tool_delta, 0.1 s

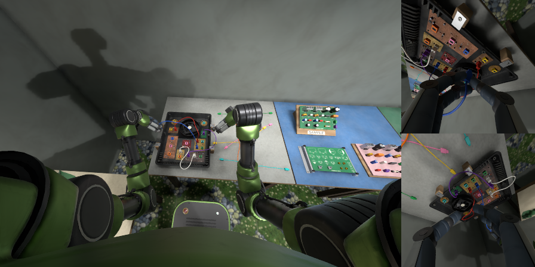R 90 565 389, -46 87 17, -56 -14 -82, 28, tips 0 -21 146, 12 17 146, -12 31 147. L -227 653 448, 56 82 15, -47 17 87, 0, tips 0 10 146, 12 -11 144, -12 1 138. Base. Camera 802, 0 85 52, 100 0 0

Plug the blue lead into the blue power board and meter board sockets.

R540487449504517497499t500500500i500500500m500500500 L507493529502497499500t500480491i500522488m500503498 B500500500
